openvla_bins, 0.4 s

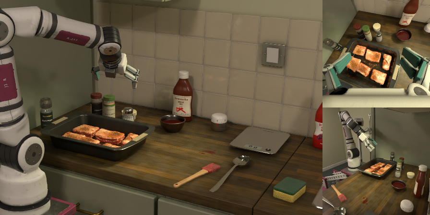R -154 -92 1842, 2 45 89, 99 14 -9, 120. Camera 754, 1 -95 -32

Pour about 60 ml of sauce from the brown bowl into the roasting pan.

180 152 176 118 159 135 255
